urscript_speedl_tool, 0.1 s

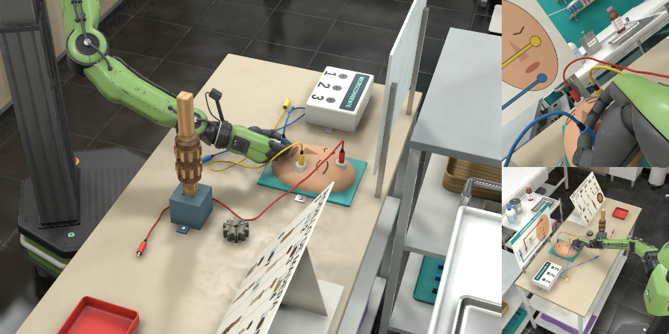R 86 1081 1396, 78 36 52, 56 -2 -83, 0, tips 19 37 106, 18 58 108, 7 45 63, -10 43 56. Base. Camera 1155, 0 64 77, 100 0 0

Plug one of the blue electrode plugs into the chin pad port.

speedl(in_tool([-0.035, 0.010, 0.019, -0.04, 0.03, 0.04]), a=5)
rq_move(255)
set_thumb([0.000, 0.000, 0.000])
set_index([0.000, 0.000, 0.000])
set_middle([0.000, 0.000, 0.000])
set_ring([0.000, 0.000, 0.000])
set_base([0.000, 0.000, 0.01])
